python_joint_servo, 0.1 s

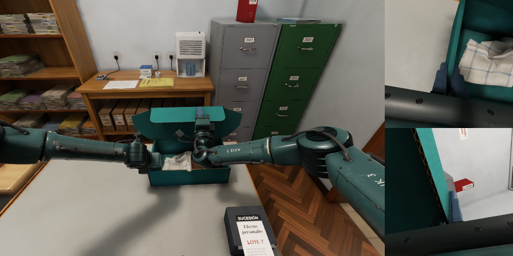R joints 79 13 -115 72 -29 -74 38, 691 -62 268, 97 0 25, -25 -1 97, 3. L joints 90 26 -124 88 49 -47 -92, 590 141 82, 57 0 -82, 0 -100 0, 9. Torso joints 471. Base. Head -3 36. Camera 114 -4 596, 81 -4 -58, -5 -100 0
right.servo_j([1.387, 0.227, -2.014, 1.254, -0.508, -1.293, 0.660])
right.gripper.move(0.003)
left.servo_j([1.577, 0.460, -2.157, 1.538, 0.856, -0.816, -1.599])
left.gripper.move(0.009)
torso.move(0.471)
base.move(0.000, 0.000, 0.000)
head.move(-0.050, 0.621)

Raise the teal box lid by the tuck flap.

right.servo_j([1.298, 0.154, -2.046, 1.068, -0.646, -1.346, 0.784])
right.gripper.move(0.000)
left.servo_j([1.578, 0.459, -2.158, 1.533, 0.857, -0.815, -1.605])
left.gripper.move(0.000)
